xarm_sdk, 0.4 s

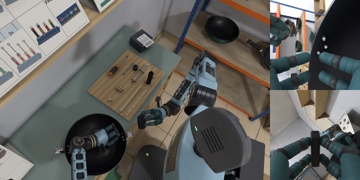R 270 -101 197, 56 73 39, 71 -17 -69, 9, tips 19 -12 130, 19 13 131, -19 13 131, -19 -12 130. L 369 -24 97, -62 -67 -42, 15 43 -89, 12, tips 19 14 109, 19 -14 109, -19 -14 110, -19 14 109. Base. Camera 275 225 1090, 9 -46 -88, -93 -36 9
right.set_servo_cartesian([270.3, -101.1, 196.6, -60.3, -37.5, -56.4])
right.set_gripper_position(65)
right.move_thumb(18.6, -11.7, 129.9)
right.move_index(18.6, 13.0, 131.1)
right.move_middle(-18.6, 12.9, 130.6)
right.move_ring(-18.6, -11.9, 130.1)
left.set_servo_cartesian([369.4, -24.2, 96.8, -115.2, -9.4, 141.6])
left.set_gripper_position(89)
left.move_thumb(18.6, 13.9, 109.4)
left.move_index(18.6, -14.1, 108.8)
left.move_middle(-18.6, -13.8, 109.5)
left.move_ring(-18.6, 14.1, 109.5)
base.move(0.0, 0.0, 0.0)

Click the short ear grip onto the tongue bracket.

right.set_servo_cartesian([248.8, -99.7, 126.1, -83.0, -13.1, -52.1])
right.set_gripper_position(0)
right.move_thumb(18.6, 17.4, 111.9)
right.move_index(18.6, -32.9, 90.1)
right.move_middle(-18.6, -32.0, 89.7)
right.move_ring(-18.6, 30.6, 94.2)
left.set_servo_cartesian([369.4, -24.3, 96.7, -115.2, -9.4, 141.6])
left.set_gripper_position(91)
left.move_thumb(18.6, 13.9, 109.3)
left.move_index(18.6, -13.8, 109.1)
left.move_middle(-18.6, -14.3, 109.7)
left.move_ring(-18.6, 13.8, 109.6)
